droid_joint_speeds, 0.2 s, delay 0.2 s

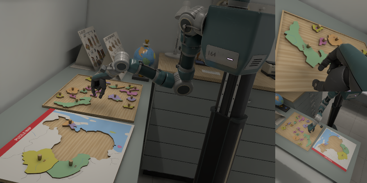R joints -23 13 40 121 -1 -81 45, 265 -501 76, 1 -1 -100, 29 -96 2, 11, tips 15 29 125, 15 65 126, 7 44 74, -10 40 66, -22 39 59. Torso joints 777. Base. Camera 959 545 564, -64 -70 -33, -76 63 14

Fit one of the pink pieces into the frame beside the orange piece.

[-0.60, -0.04, 0.45, -0.02, 0.41, 0.28, 0.20, 0.89, 0.000, 0.000, 0.000, 0.001, -0.006, 0.000, 0.000, 0.000, 0.000, 0.000, 0.000, 0.000, 0.000, 0.000, 0.000, 0.001, 0.000, 0.000, 0.00]
